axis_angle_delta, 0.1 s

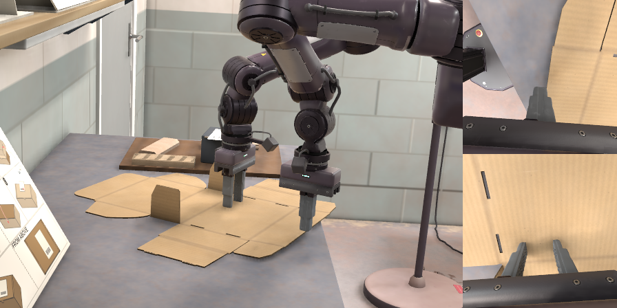R 565 -12 875, 0 0 -100, 1 100 0, 40. L 347 97 895, 0 0 -100, 100 0 0, 0. Base. Camera -140 1432 1412, 43 -87 -26, -89 -46 5

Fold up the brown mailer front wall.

right position: -0.2 0.0 -1.5; rotation: 0.33 0.38 0.86 0.7; gripper: 4.0
left position: -0.6 0.0 -2.1; rotation: -0.63 0.77 0.09 0.2
base: 0.0 0.0 0.0
